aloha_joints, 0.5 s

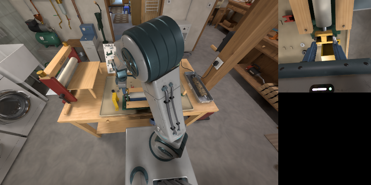R joints -51 18 -23 118 10 46 -67, 421 223 199, 0 1 -100, -100 1 0, 39. Torso joints 599. Base. Camera -3 145 741, 59 -4 -81, -7 -100 0
[-0.898, 0.320, -0.406, 2.053, 0.183, 0.797, -1.176, 0.36, 0.599, 0.000, 0.000, 0.000]

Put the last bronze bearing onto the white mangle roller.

[-0.859, 0.401, -0.365, 2.094, 0.233, 0.678, -1.220, 0.27, 0.599, 0.000, 0.000, 0.000]
